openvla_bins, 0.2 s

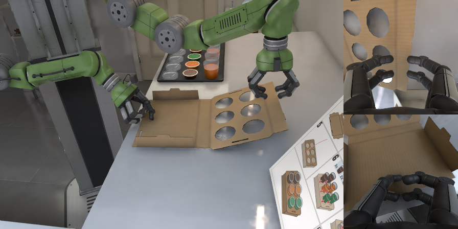R -72 10 938, 72 68 13, -38 55 -74, 0, tips 1 -3 145, 18 11 108, -18 11 108, -18 -11 108. L 292 -55 833, 13 82 56, 98 -4 -18, 25, tips 18 19 130, 18 -22 131, -18 -22 131, -18 21 131. Base. Camera 545, -9 -82 -56

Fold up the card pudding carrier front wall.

128 128 128 128 128 128 12 128 128 128 128 128 128 128 128 128 128 128 128 138 141 135 131 117 144 55 128 130 129 128 128 128 128 128 128 128 128 128 128 128 128
